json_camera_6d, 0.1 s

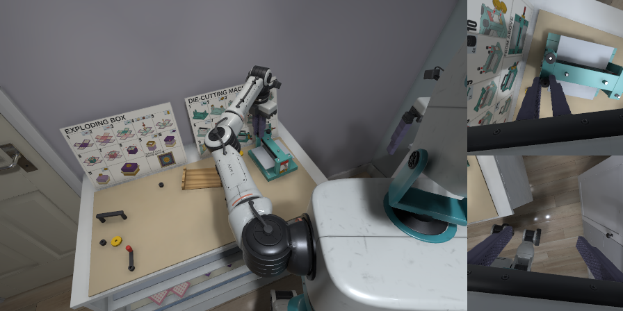R 539 -21 704, 5 69 72, 100 -3 -5, 128. L 105 -93 993, 6 69 73, 71 48 -51, 17. Base. Camera 784, -6 -69 -73
{"right": {"position": [0.539, -0.021, 0.704], "rotation": [0.015, -0.726, 0.688, 0.998, -0.025, -0.049], "gripper": 0.128}, "left": {"position": [0.105, -0.093, 0.993], "rotation": [0.700, -0.545, 0.461, 0.712, 0.482, -0.511], "gripper": 0.017}, "base": [0.000, 0.000, 0.000]}

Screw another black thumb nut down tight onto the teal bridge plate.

{"right": {"position": [0.539, -0.021, 0.704], "rotation": [0.015, -0.726, 0.688, 0.998, -0.025, -0.049], "gripper": 0.128}, "left": {"position": [0.105, -0.094, 0.994], "rotation": [0.725, -0.528, 0.443, 0.687, 0.501, -0.527], "gripper": 0.000}, "base": [0.000, 0.000, 0.000]}
